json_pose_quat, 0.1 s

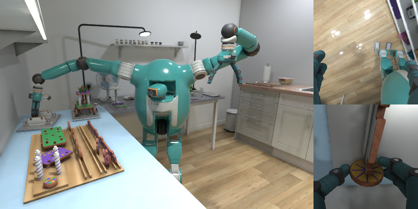R 88 -854 47, 9 -20 -98, 87 49 -2, 48, tips 0 -34 145, 12 27 146, -12 36 147. L 316 314 299, 0 0 -100, 0 -100 0, 126, tips 0 75 145, 12 -74 147, -12 -74 147. Base. Camera 1250 3 414, -97 -3 -25, -3 100 0
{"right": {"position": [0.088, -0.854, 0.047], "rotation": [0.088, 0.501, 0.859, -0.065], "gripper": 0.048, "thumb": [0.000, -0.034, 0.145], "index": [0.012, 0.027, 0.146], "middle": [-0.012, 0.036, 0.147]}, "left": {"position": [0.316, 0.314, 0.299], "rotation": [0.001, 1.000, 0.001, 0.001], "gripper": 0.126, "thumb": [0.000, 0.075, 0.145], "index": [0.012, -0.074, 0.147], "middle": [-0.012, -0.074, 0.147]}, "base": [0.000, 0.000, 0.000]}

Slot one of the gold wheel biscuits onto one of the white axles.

{"right": {"position": [0.088, -0.854, 0.048], "gripper": 0.033, "thumb": [0.000, -0.033, 0.145], "middle": [-0.012, 0.032, 0.146]}, "left": {"position": [0.317, 0.313, 0.299]}}
